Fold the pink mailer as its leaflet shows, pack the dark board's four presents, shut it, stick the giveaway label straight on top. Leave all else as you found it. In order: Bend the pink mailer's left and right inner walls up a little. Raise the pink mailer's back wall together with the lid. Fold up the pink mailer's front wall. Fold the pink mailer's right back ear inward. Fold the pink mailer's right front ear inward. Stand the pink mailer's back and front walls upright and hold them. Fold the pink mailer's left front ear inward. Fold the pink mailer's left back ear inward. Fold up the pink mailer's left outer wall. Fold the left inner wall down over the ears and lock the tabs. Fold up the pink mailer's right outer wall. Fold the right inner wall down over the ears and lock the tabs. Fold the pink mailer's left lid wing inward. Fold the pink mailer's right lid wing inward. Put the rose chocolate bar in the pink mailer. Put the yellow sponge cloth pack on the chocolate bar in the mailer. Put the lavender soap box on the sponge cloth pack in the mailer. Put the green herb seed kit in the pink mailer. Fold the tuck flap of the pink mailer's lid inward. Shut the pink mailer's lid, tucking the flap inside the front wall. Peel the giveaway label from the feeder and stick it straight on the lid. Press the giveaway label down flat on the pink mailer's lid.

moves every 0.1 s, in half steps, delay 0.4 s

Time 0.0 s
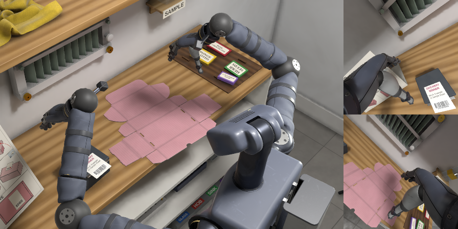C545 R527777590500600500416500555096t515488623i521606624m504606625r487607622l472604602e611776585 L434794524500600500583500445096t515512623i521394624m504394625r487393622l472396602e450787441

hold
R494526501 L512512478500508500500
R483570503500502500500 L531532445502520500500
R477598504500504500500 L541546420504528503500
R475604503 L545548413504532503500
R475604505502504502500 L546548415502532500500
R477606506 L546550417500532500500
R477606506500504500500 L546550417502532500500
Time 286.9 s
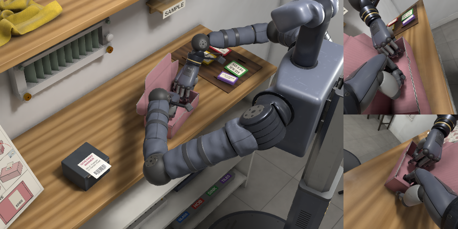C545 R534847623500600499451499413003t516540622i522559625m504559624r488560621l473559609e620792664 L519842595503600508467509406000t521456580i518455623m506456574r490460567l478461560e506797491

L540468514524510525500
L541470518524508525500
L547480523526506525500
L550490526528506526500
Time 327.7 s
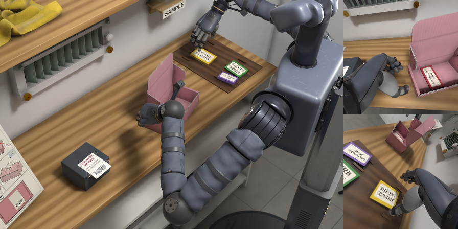C545 R553829691486599508441498419092t515493624i521600625m504600626r487600622l472600604e638786667 L504823569522588542592496460047t515484624i521422625m504422625r487422622l473420609e521806462

hold
hold
R500500500
hold
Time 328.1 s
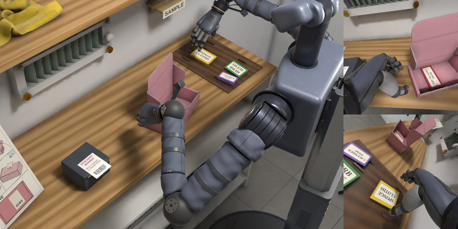C545 R554829690486599509441498419092t515493624i521600625m504600626r487600622l472600604e638786667 L504823569522588542592496460047t515484624i521422625m504422625r487422622l473420609e521806462

hold
R502528498t500501500m500499499r500499500l500499501
R503558496
R503572494m500499500
R505568497502502498500
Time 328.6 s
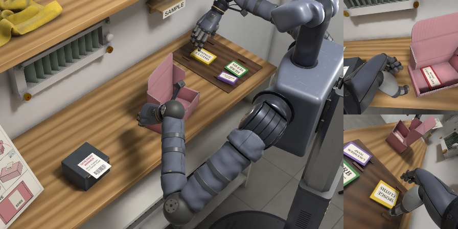C545 R553829691486599509441498419092t515493624i521600625m504600626r487600622l472600604e638786667 L504823569522588542592496460047t515484624i521422625m504422625r487422622l473420609e521806462

R505556497
R502538498
R500520498
hold
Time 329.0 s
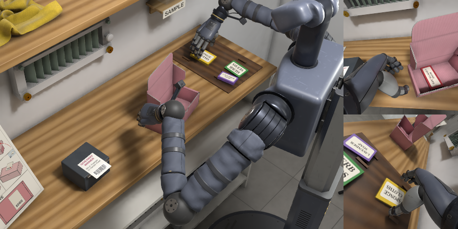C545 R554840690486599509441499419090t515494624i521600625m504599625r487600622l472598606e637790666 L504823569522588542592496460047t515484624i521422625m504422625r487422622l473420609e521806462

hold
hold
Ri501500500
R502498500
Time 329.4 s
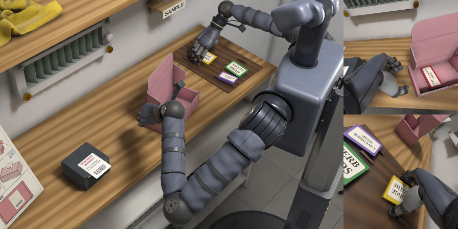C545 R554847690486599509440499420090t515494624i521599625m504599625r487600622l472598606e637793664 L504823569522588542592496460047t515484624i521422625m504422625r487422622l473420609e521806462

Ri501499500
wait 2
Rt500510500i499491500m500492500r500492500l500492503
Rt500513500i499487500m500488500r500488500l500489504
Rt500513500i500487500m500488500r500488500l500488503
Rt500512500i500487500m500488500r500488500l499490500
Rt500501500i500499500m500496500l499497499
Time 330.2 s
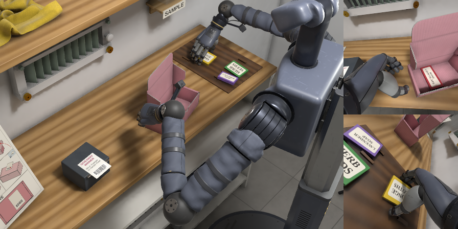C545 R555847690486599510440500420089t515495624i522598625m504599625r487599622l473598606e637793664 L504823569522588542592496460047t515484624i521422625m504422625r487422622l473420609e521806462

Rt499506500i500498500m500501499r501500500l499503498
Rt499512500i500497500m500501499r501500500
Rt499516500i500495501
R501478496t500514500i500495500m500498500r500499500
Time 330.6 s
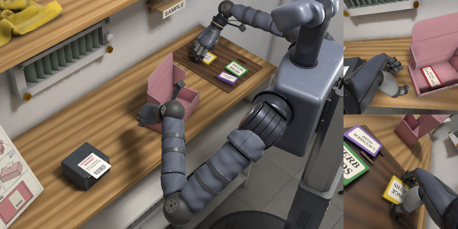C545 R555847690486599509440499420066t516505624i521586625m504586626r487586622l473580611e637793664 L504823569522588542592496460047t515484624i521422625m504422625r487422622l473420609e521806462

R500436492i500493500m501496500l500499500e514472515
R499410484500498498500
R502412470
R508434455498496498500
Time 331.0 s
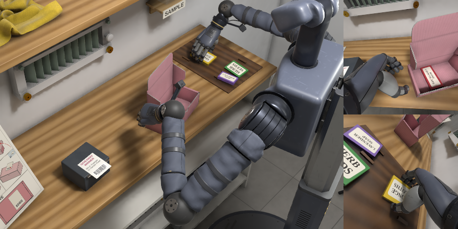C545 R555845689486599509440499420065t516508625i521588626m504588625r488588622l472585609e638792664 L504823569522588542592496460047t515484624i521422625m504422625r487422622l473420609e521806462

R521456441496494497500
R526474426495492495500
R527486411495492495500
R515492397497492495500
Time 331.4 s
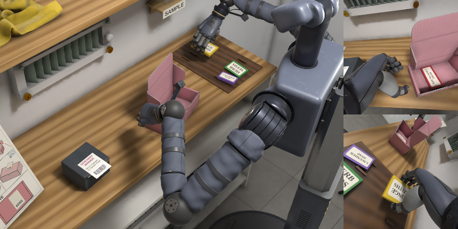C545 R555829685487599510441500419065t516508625i521587625m504588625r487588622l472583609e641787667 L504823569522588542592496460047t515484624i521422625m504422625r487422622l473420609e521806462

R498496392497494495500
R484498389497494495500
R478498388496494497500
R476498390496494497500
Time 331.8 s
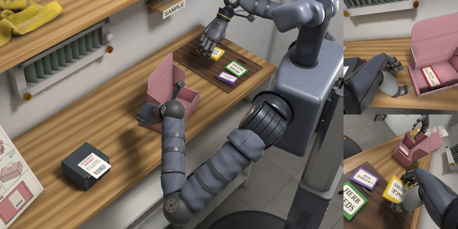C545 R560824668490599507446500416065t516508625i521587625m504588625r487588622l472583609e649783667 L504823569522588542592496460047t515484624i521422625m504422625r487422622l473420609e521806462

R476498390496494497500e458528494
R472498391496496499500
R465502394494498499500
R454506398494500497500
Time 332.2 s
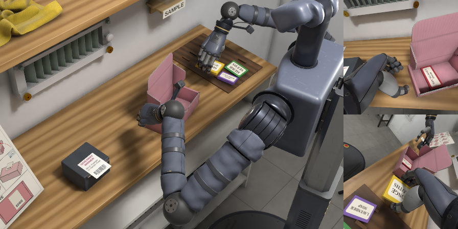C545 R556824641493600504450500413065t516508625i521587625m504588625r487588622l472583609e646788665 L504823569522588542592496460047t515484624i521422625m504422625r487422622l473420609e521806462

R443508404494502497500
R431506412
R419504422
R409498434504498503500
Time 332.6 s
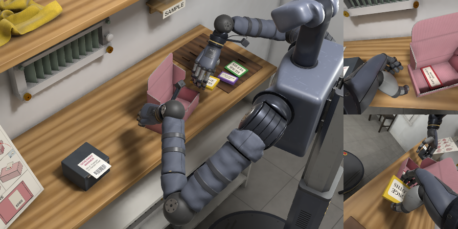C545 R550824621494600502452499412065t516508625i521587625m504588625r487588622l472583609e637793664 L504823569522588542592496460047t515484624i521422625m504422625r487422622l473420609e521806462

R402494447505498505500
R421492465505498505500
R462496485
R492498499
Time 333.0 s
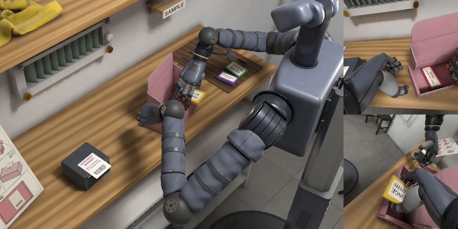C545 R531825601495600501452498412065t516508625i521587625m504588625r487588622l472583609e611802654 L504823569522588542592496460047t515484624i521422625m504422625r487422622l473420609e521806462

hold
hold
hold
R491534502500498498500
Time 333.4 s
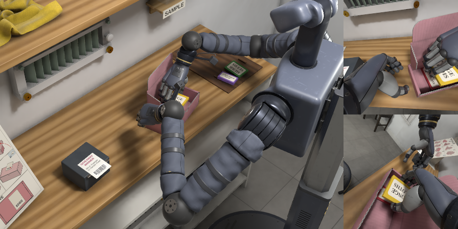C545 R521824597494600503452500412065t516508625i521587625m504588625r487588622l472583609e600802650 L503823569522588542592496460047t515484624i521422625m504422625r487422622l473420609e521806462

R486566508
R491582506
R497580504
R500568502
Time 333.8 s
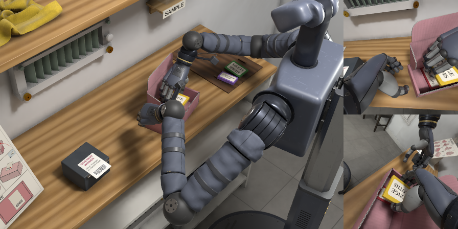C545 R521825597493600503453499412065t516508625i521587625m504588625r487588622l472583609e600802650 L504823569522588542592496460047t515484624i521422625m504422625r487422622l473420609e521806462

R500548500
R500524500
R500508500
hold
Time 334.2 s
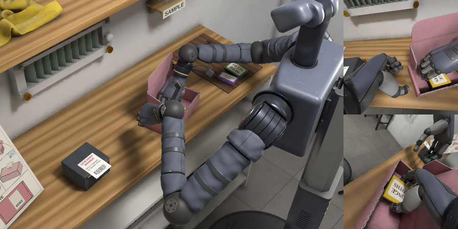C545 R519842598495600503453500412065t516508625i521587625m504588625r487588622l472583609e602807647 L504823569522588542592496460047t515484624i521422625m504422625r487422622l473420609e521806462

hold
Rt500506500i500496500m500498500r500499500
Rt501500500i500500501m500499500r500499500
Rt500499500i500502500m500502500r500502500l500502500
Rt500498500i500503500m500503500r500503500l500503500
Rt500497500i500504499m500504500r500505500
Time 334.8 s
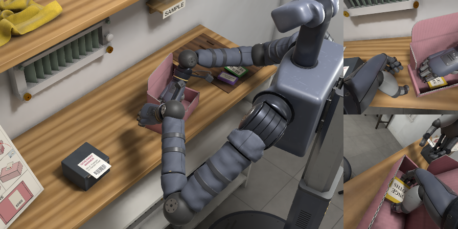C545 R519846598494600503453500412066t516507625i521588625m504588625r487588622l472583609e604809646 L504823569522588542592496460047t515484624i521422625m504422625r487422622l473420609e521806462

Rt500492500i500507500m500508500r500508500l500509498
Rt499486499i500513500m500513500r500511500l500515495
Ri500510500m500510500r500510500
Rl500508496
Rt500498500
R500474500
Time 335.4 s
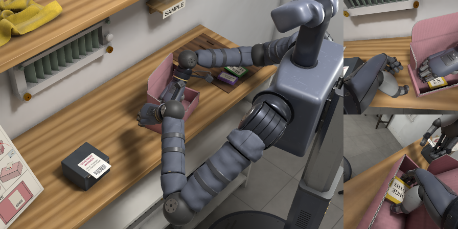C545 R519847598494600503453500412075t516502625i521593625m504593625r487593622l472589609e604809646 L504823569522588542592496460047t515484624i521422625m504422625r487422622l473420609e521806462

R502430500
R509410506
R522422510
R541444520
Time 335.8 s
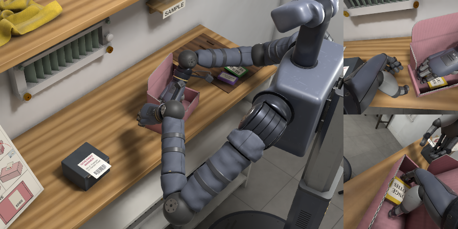C545 R519847598494600503453500412096t515491624i521601626m504602625r487603622l472601604e604809646 L504823569522588542592496460047t515484624i521422625m504422625r487422622l473420609e521806462

R563460532
R579472547
R588480563
R588488575
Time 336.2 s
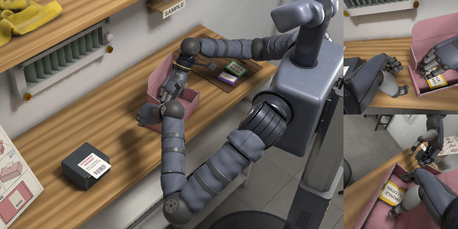C545 R522830599494600503453500412096t515491624i521601626m504603625r487603622l472600604e604803651 L504823569522588542592496460047t515484624i521422625m504422625r487422622l473420609e521806462

R585494581
R577498577498512498500
R573500565498530498500
R570502550496546499500
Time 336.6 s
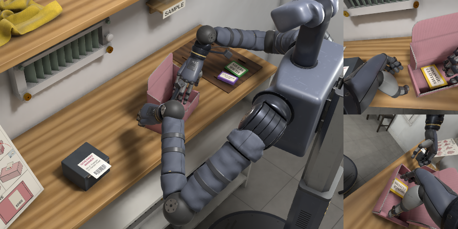C545 R537824609494600503453500412096t515491624i521601626m504603625r487603622l472600604e618800658 L504823569522588542592496460047t515484624i521422625m504422625r487422622l473420609e521806462

R568502539496552499500
R567502535496554499500
R565504532496554499500
R559504533496554499500
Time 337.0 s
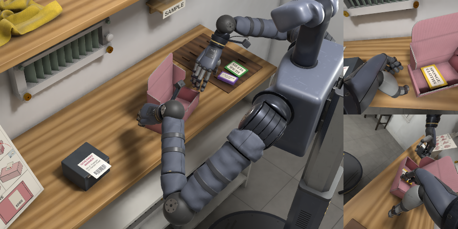C545 R554823624494600503444499417096t515491624i521601626m504603625r487603622l472600604e642791664 L504823569522588542592496460047t515484624i521422625m504422625r487422622l473420609e521806462

R550504538496554499500
R538504538496554499500
R526504537494554499500
R513504539494554501500
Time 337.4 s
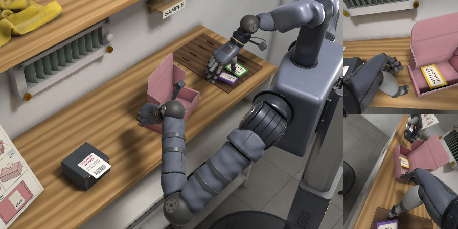C545 R568824632496600502416497445096t515491624i521601626m504603625r487603622l472600604e666770665 L504823569522588542592496460047t515484624i521422625m504422625r487422622l473420609e521806462

R504506542496554501500
R498506542496556499500
R494508544496556499500
R492508543496554499500
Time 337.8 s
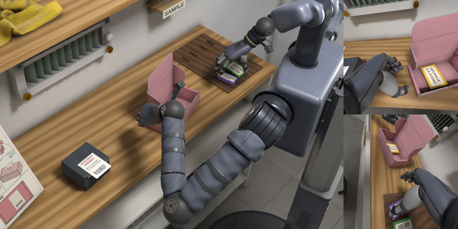C545 R577825641497600500401497487096t515491624i521601626m504603625r487603622l472600604e671739664 L504823569522588542592496460047t515484624i521422625m504422625r487422622l473420609e521806462

R492508543496554499500
R496506534496544499500
R499502516
R499500504500506500500
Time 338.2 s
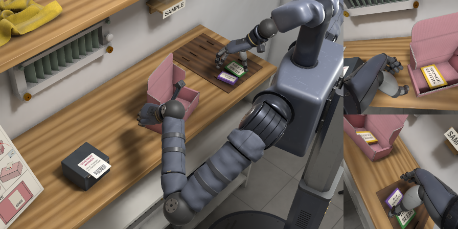C545 R577826649496600498403497522096t515491624i521601626m504603625r487603622l472600604e672743663 L504823569522588542592496460047t515484624i521422625m504422625r487422622l473420609e521806462

hold
hold
R502528502
R501560504
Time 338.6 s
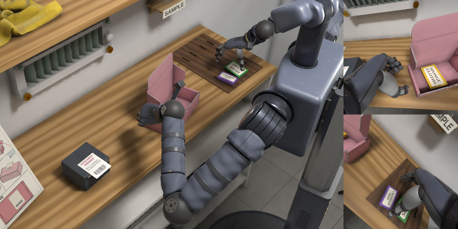C545 R576828656496600496413498549096t515491624i521601626m504603625r487603622l473600604e672748664 L504823569522588542592496460047t515484624i521422625m504422625r487422622l473420609e521806462

R503574505498498502500
R503570505
R503556505
R500536502
